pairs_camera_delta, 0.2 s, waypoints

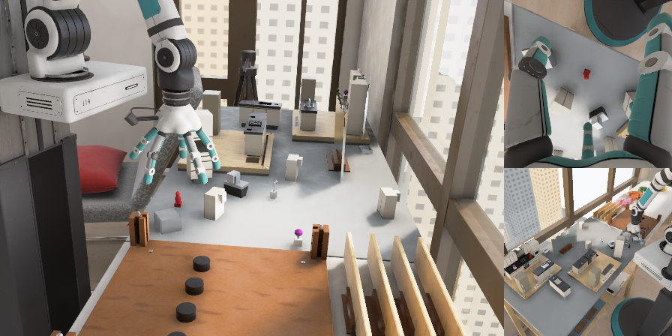R -169 -3 1151, -4 93 37, 60 -27 75, 158, tips 0 -91 147, 108 -35 133, 52 72 147, -53 73 147, -109 -35 133. Base. Camera 518, 4 -93 -37

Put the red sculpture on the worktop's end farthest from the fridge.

position x=+0 y=+1 z=+0 rotation rx=+0.0 ry=-0.2 rz=-0.1 grip=-1 thumb thumb_x=+0 thumb_y=+5 thumb_z=+0 index index_x=+4 index_y=-1 index_z=-3 middle middle_x=-1 middle_y=-1 middle_z=+0 ring ring_x=+1 ring_y=-1 ring_z=+0 little little_x=-4 little_y=-1 little_z=-3 | base forward=+0 left=+0 turn_left=+0.0
